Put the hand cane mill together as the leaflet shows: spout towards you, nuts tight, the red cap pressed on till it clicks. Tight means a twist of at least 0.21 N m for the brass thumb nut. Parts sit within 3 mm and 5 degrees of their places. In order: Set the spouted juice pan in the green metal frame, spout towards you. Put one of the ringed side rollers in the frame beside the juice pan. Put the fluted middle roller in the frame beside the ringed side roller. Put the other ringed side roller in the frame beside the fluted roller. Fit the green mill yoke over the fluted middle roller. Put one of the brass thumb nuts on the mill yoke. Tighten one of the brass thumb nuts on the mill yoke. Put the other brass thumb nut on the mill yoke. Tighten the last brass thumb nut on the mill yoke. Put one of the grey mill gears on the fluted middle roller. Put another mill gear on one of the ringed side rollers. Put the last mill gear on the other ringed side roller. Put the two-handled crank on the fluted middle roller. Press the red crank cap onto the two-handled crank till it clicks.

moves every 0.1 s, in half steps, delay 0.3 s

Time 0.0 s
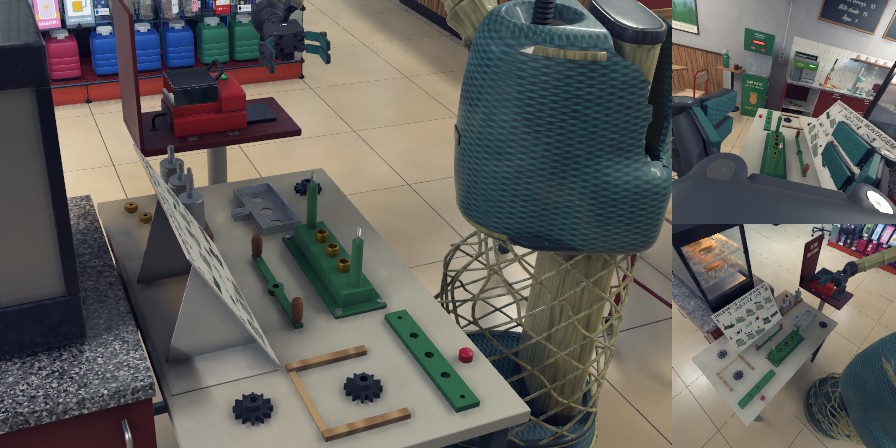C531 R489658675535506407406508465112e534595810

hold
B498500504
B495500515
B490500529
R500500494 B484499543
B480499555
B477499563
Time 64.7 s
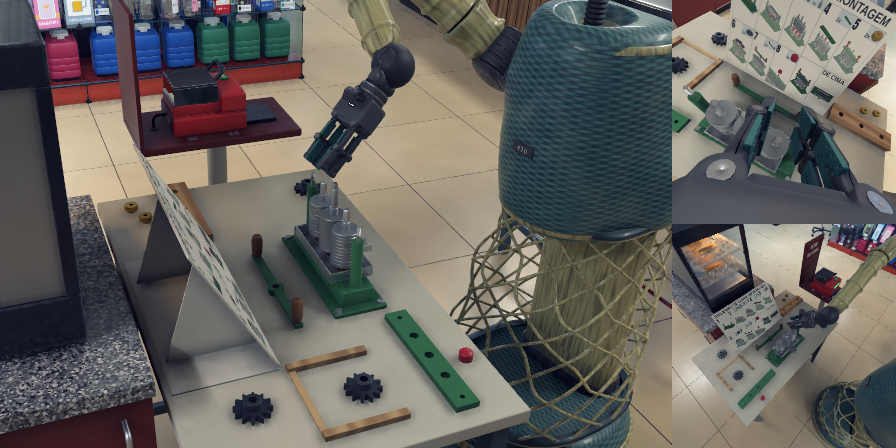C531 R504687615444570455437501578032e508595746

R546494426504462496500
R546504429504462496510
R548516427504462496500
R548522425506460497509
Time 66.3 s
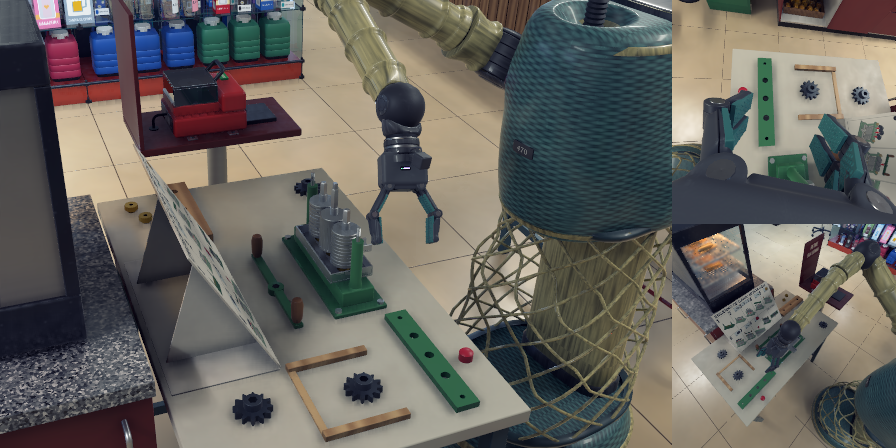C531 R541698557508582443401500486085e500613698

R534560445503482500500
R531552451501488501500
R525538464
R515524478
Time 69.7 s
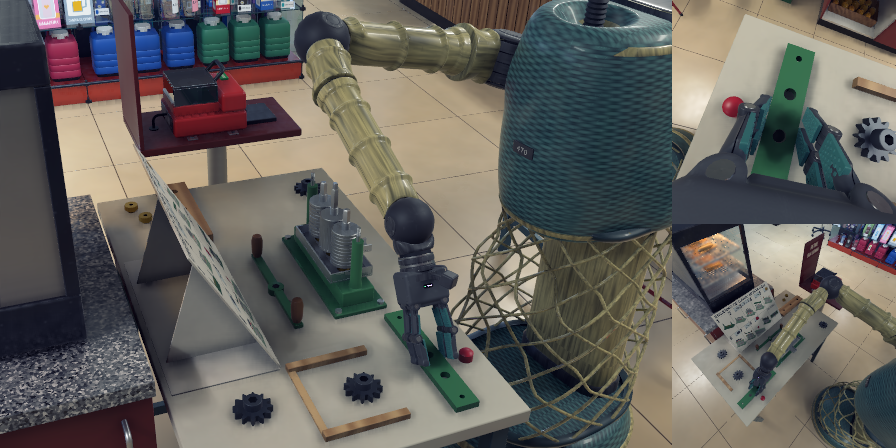C531 R554739535522584450408500461044e501646667

R489416515
R486402521
R485398522
R487402522
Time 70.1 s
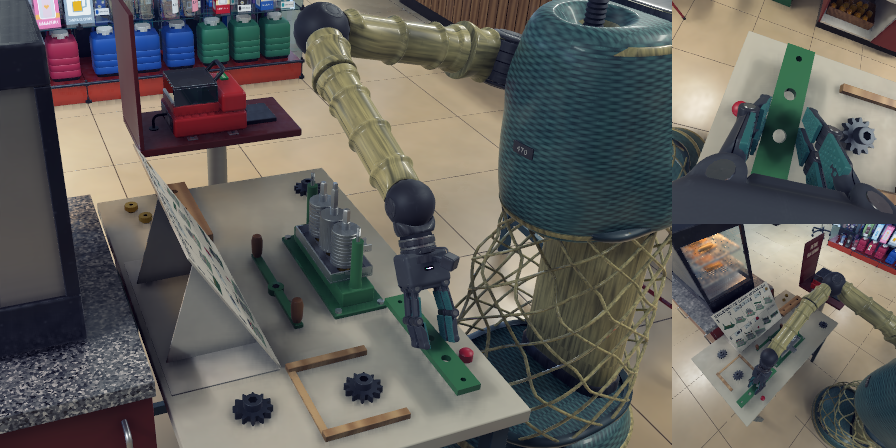C531 R553729536522584450408500461044e500641669

R485404522
R483406526
R477406534e496460547
R472416544
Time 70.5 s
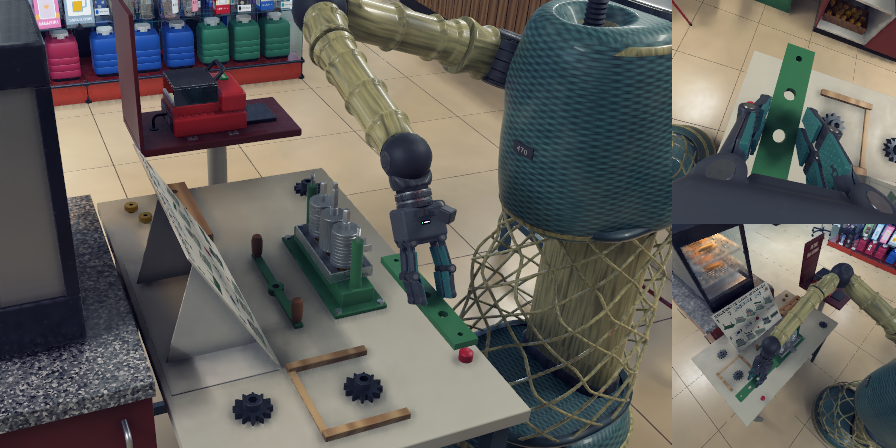C531 R550708541522584450408500461044e499633678

R468428551
R462444556
R457450563
R455452570
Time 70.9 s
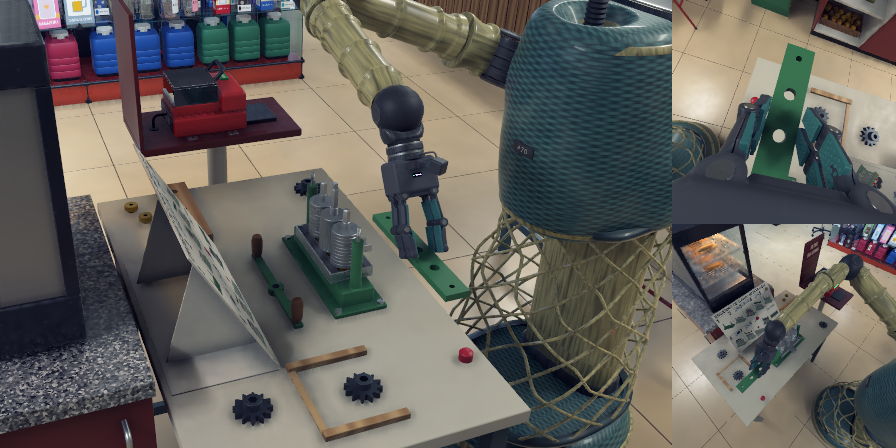C531 R545691549522584450408500461044e498625689

R452452573
R452458575
R449466575
R449476578
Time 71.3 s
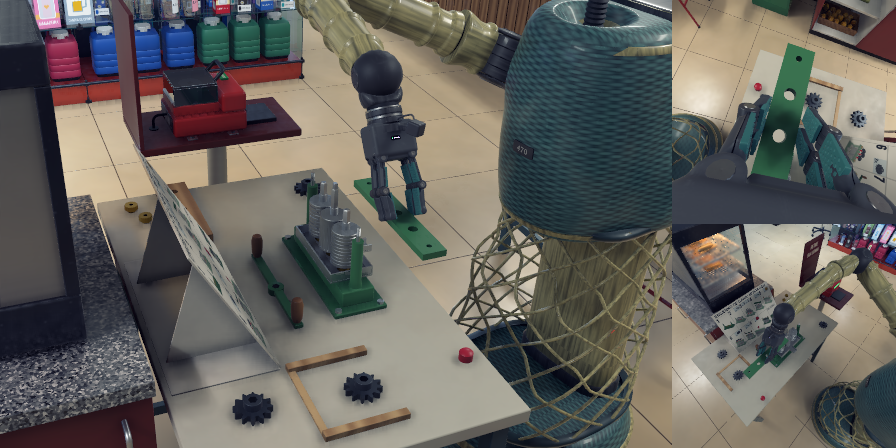C531 R536681563522584450408500461044e494623705

R446486581
R445498585
R445506582
R451512577
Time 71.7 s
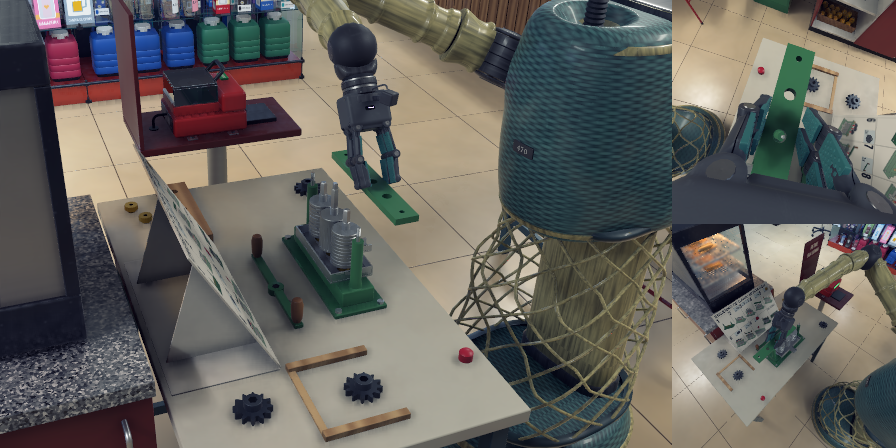C531 R525676579522584450408500460044e491624723

R458524564
R468536551
R481532530
R491520514
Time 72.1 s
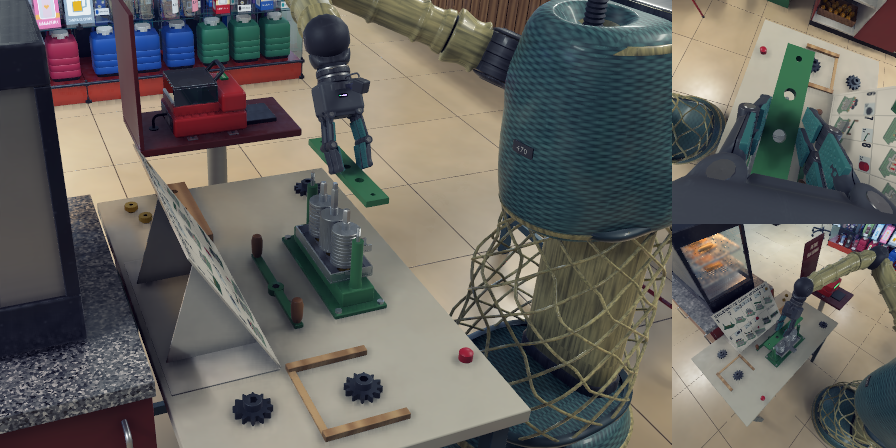C531 R514678596522583449408500460044e489630742

R501506504
hold
R501494501
hold
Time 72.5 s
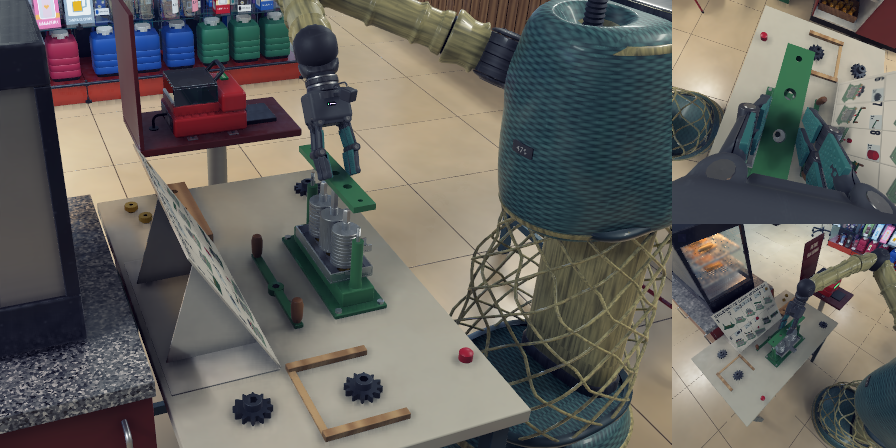C531 R510685601522583450408500461044e488635750

hold
R501498499501502501500
R501500499
R503502500
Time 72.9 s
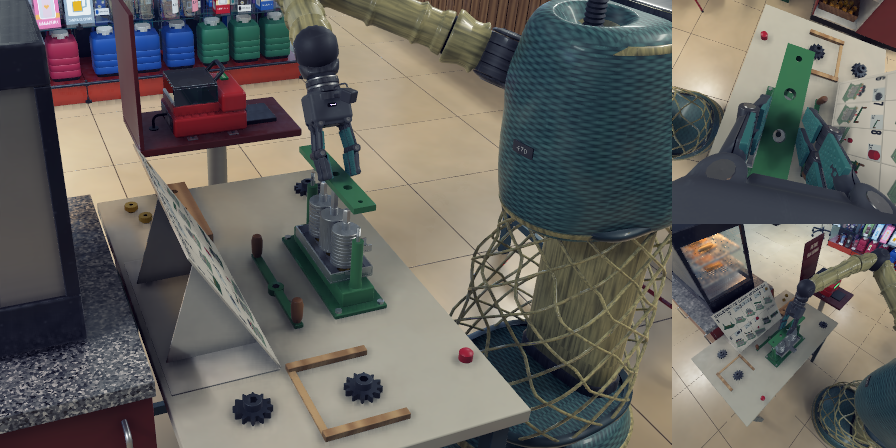C531 R510686601522584450408500461044e488635750

R501504501
R501506501
R501504501
R500504500
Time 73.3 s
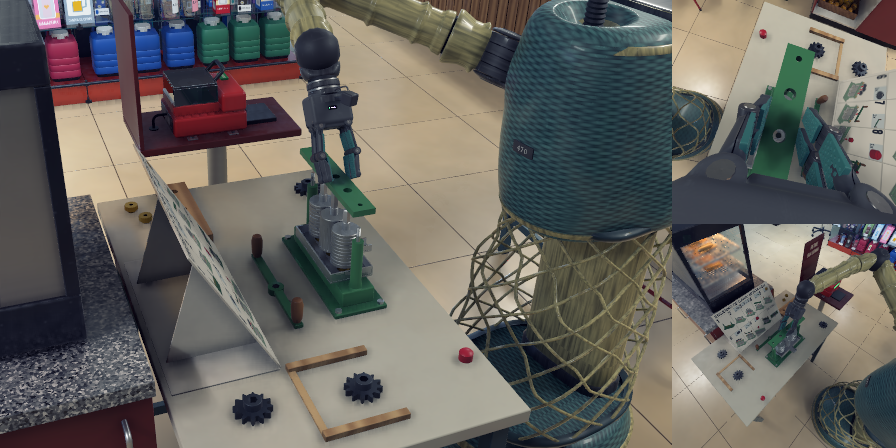C531 R511687601521584450408500461044e488634749

R500504500
R501506501
R501506501
R501504501
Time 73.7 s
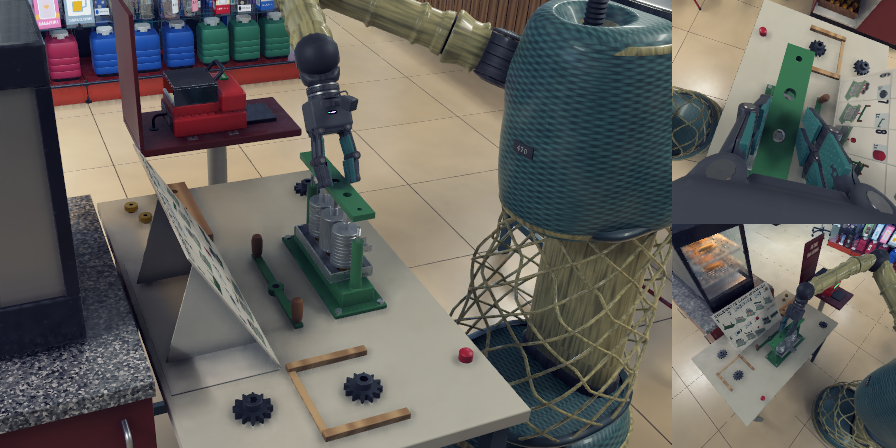C531 R510689601521584450408500461044e488635749

R501504501
R501506501
R501506501
R501504501
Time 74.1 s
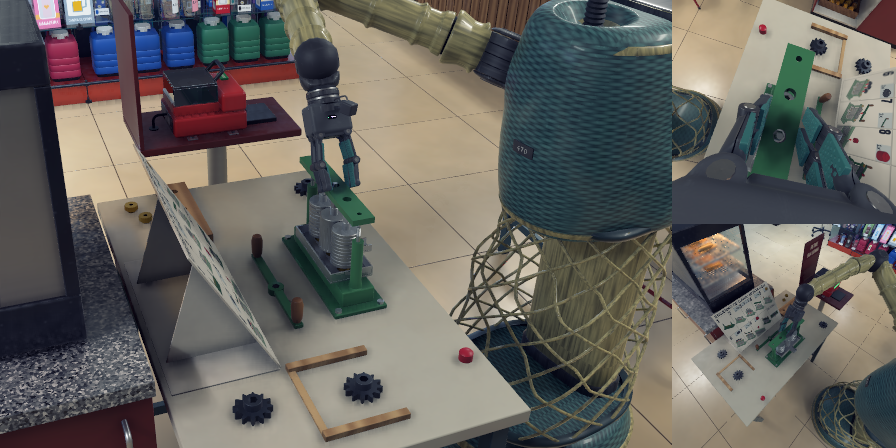C531 R510692601521584450408500461044e487636749

R501504501
R501504501
R501504501
R500504500
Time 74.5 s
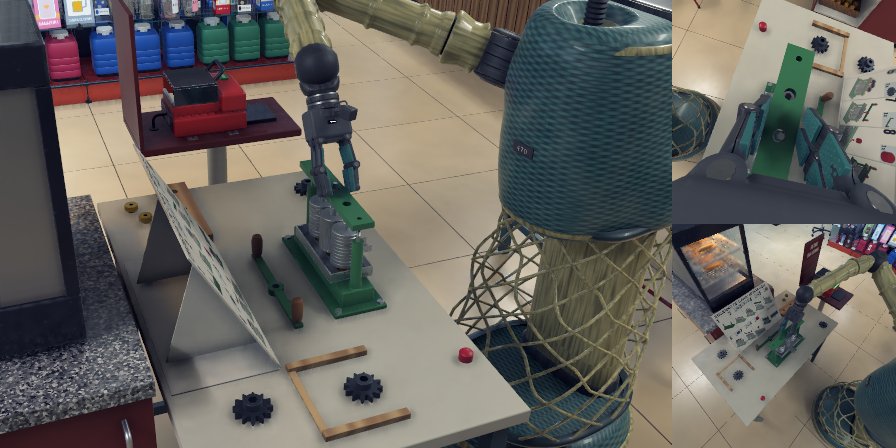C531 R510694601521584450408500461044e487637749

R500504500
R501504501
R501504501
R501504501
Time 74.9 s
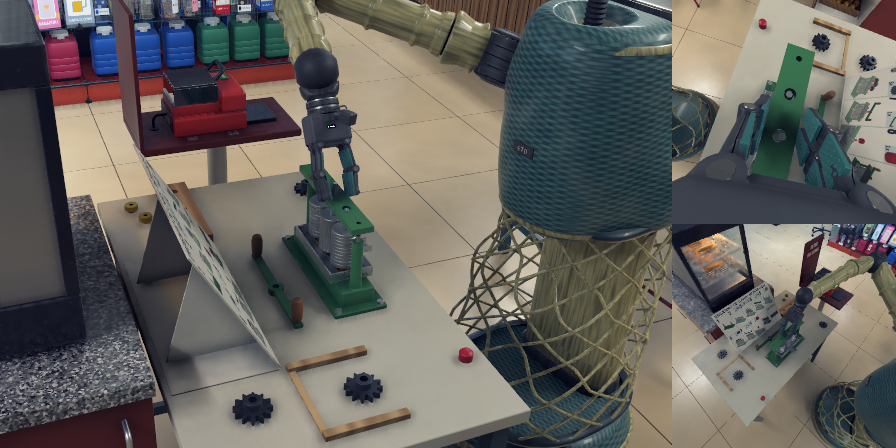C531 R510697601521584450408500461044e487638749

R501506501
R501506501
R501506501
R501504501
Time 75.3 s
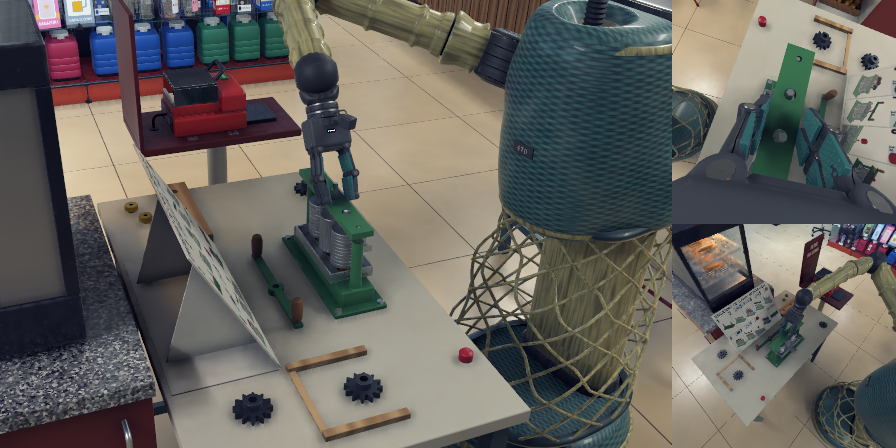C531 R510699601521584450408500461044e487639749

R501506501
R501506501
R501506501
R501510501
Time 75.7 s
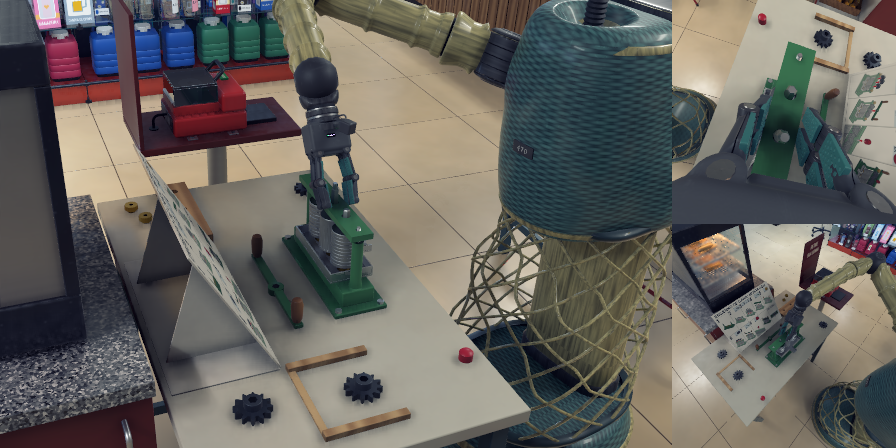C531 R510701601521584449408500461044e486640749

R501514501
R501516501
hold
hold
R503504500507500502500
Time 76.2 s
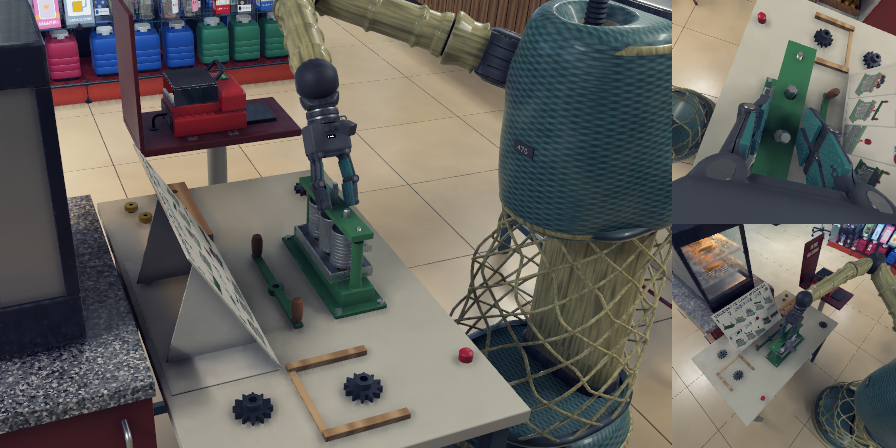C531 R510702601521584449408499461044e486640748

R503492500511500503500
R501486499508500503500
hold
R501490501
hold
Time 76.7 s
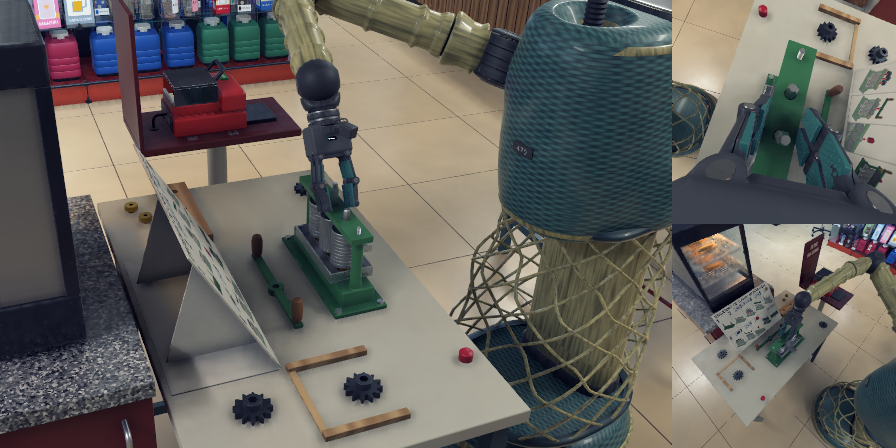C531 R510702601520586454408500461044e486638746

hold
R501496501
R501498501
R500502500
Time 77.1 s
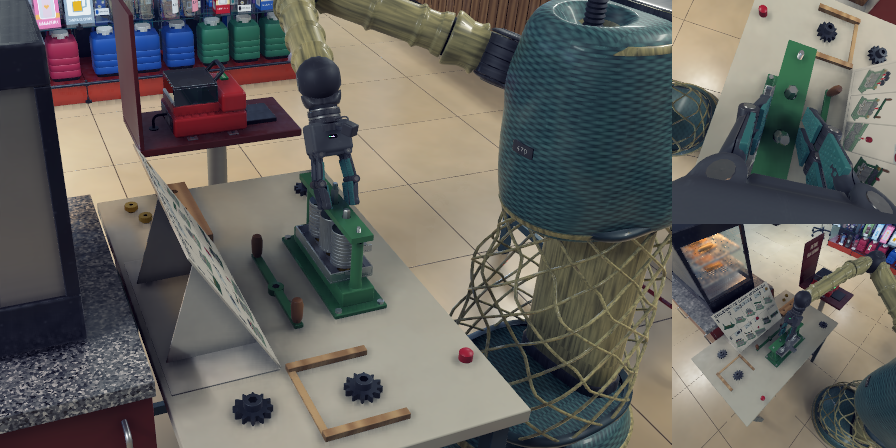C531 R511701601519586454408500461044e487637746

R500502500
R501500501
R501500501
R501502501
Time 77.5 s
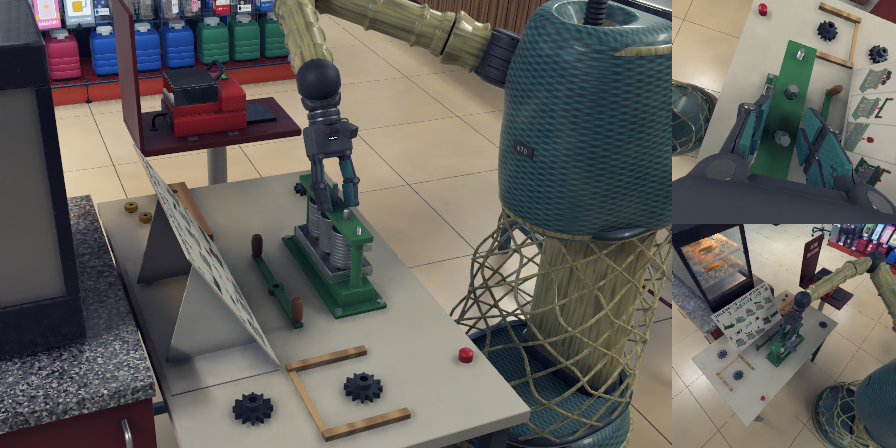C531 R510702601519586454408500461044e486638746

R501502501
hold
hold
R501498501
R501500499500500500516
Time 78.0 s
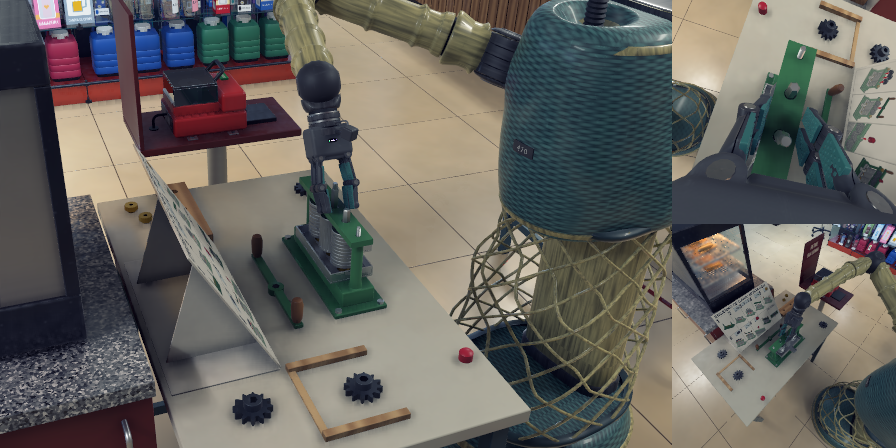C531 R510703601519586454408500461044e486638746

hold
hold
hold
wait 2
R501490501
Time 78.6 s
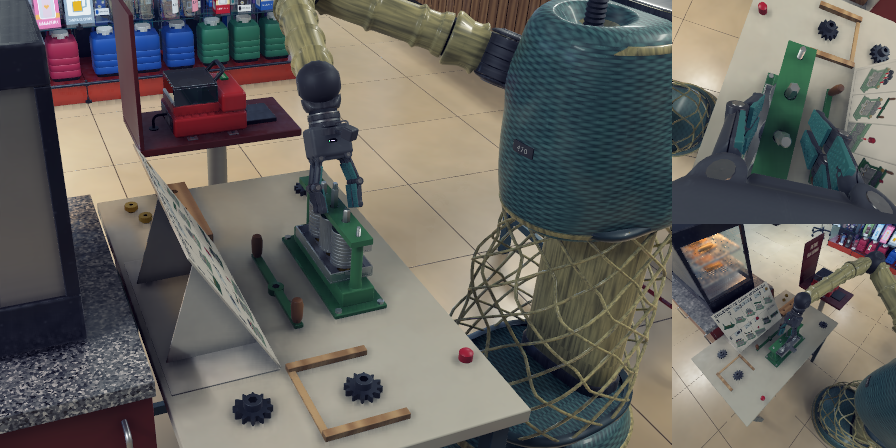C531 R511703601519586454408500461060e486638745

R501478501
R501462499
R499450499
R491440502501502501500
R483436508503504500500
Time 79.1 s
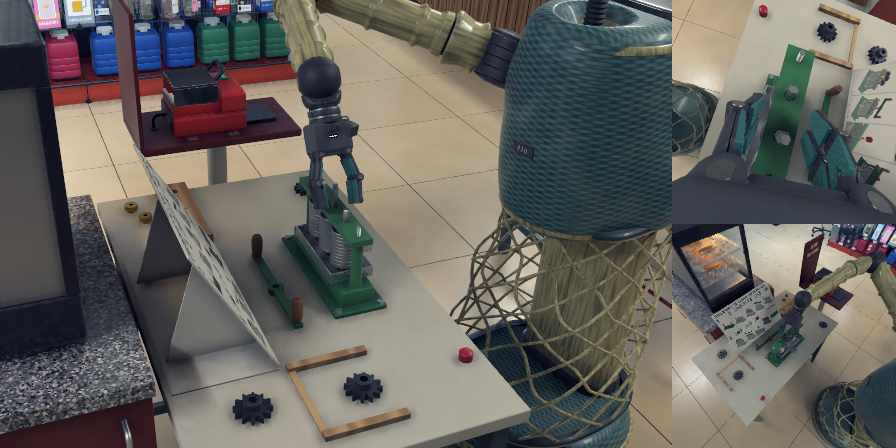C531 R511700601519586454408500461060e487637746

R464444516504510502500
R443460524507518502500
R422484533511526503500
R409504539514532504504
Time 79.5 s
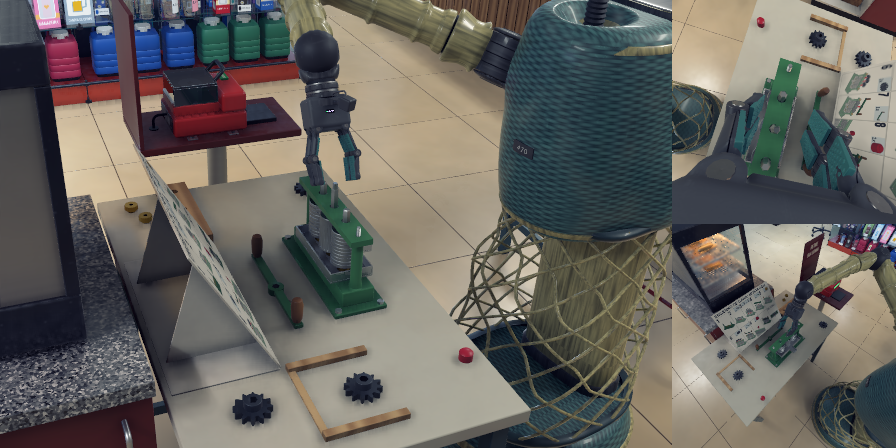C531 R508687602518587454407500464060e488632747

R406514542515536505500
R407520540515536502504
R406522542517536501500
R401526543517538501500
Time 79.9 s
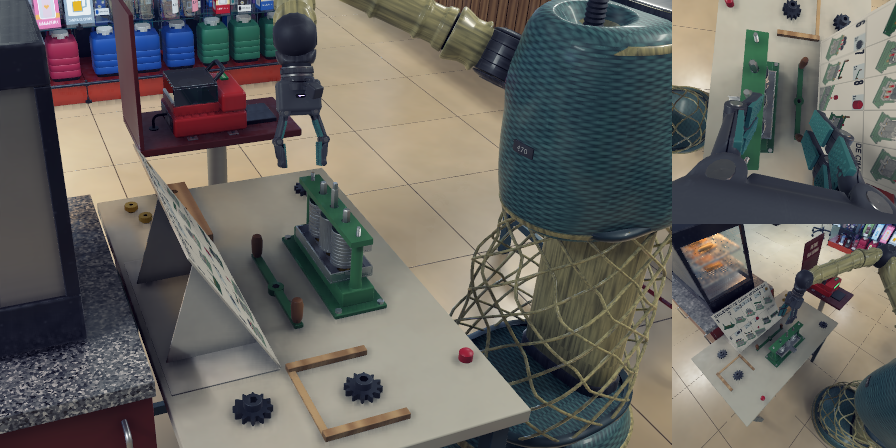C531 R490685610507591459401500484064e491628752

R407526540517536501500
R414524539514532501505
R417524537514532501500
R417526537514532498500
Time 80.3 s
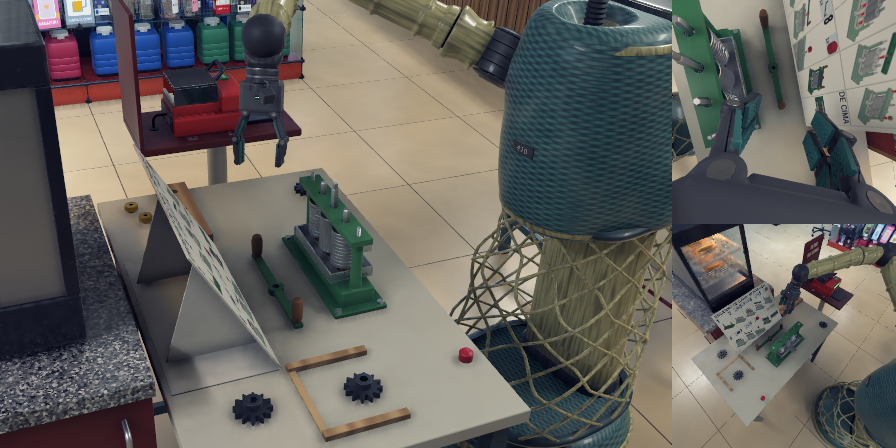C531 R469690619498595469401501511066e492626754

R420526534513530496500
R420526534513530496503e492512483
R425526533513530496500
R429526532513528496500
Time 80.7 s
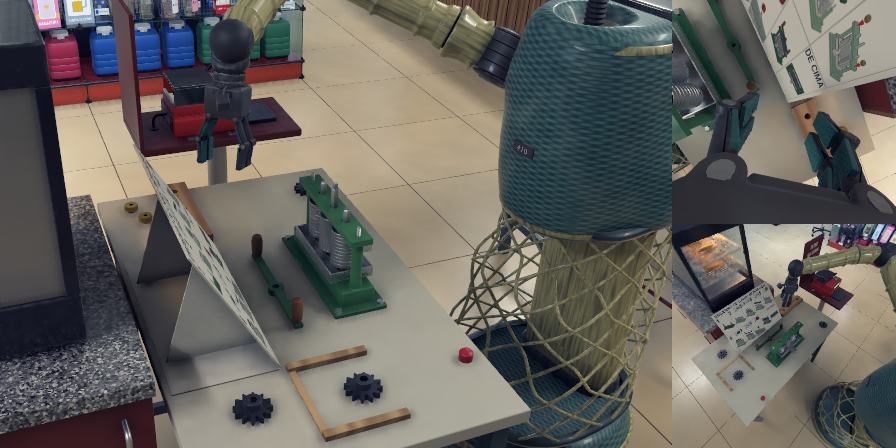C531 R451695627494598480406501534072e492626753

R427526533512528495500
R425530533512530495500
R428534530510528496500
R433540528509526495500
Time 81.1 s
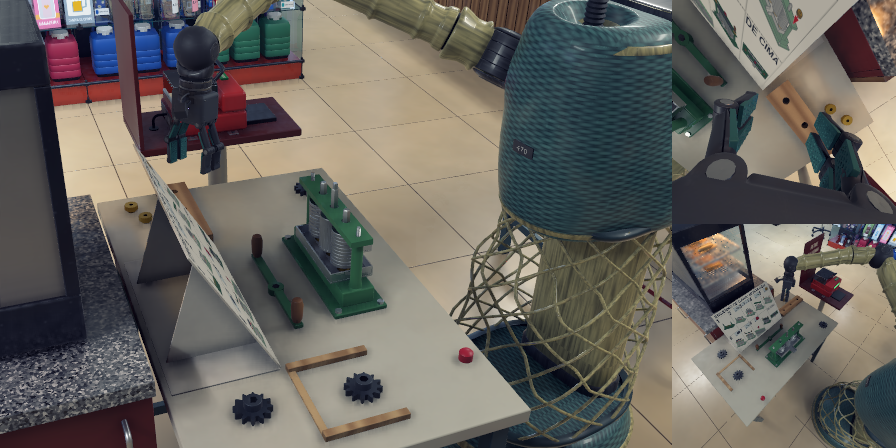C531 R435701635495599490416501554075e490629748

R438556529507522496500
R441572527506516497500
R446580524503510497500
R455574519
